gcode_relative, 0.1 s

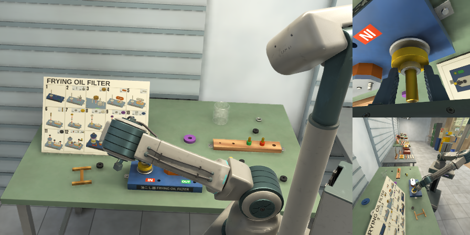R 584 -158 77, 4 -57 -82, 100 7 0, 36. Base. Camera -195 785 1060, 47 -70 -54, -81 -58 4

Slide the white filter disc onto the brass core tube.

G91 G1 X0.6 Y0.3 Z13.2 A0.8 B-0.2 C0.0 S36.0
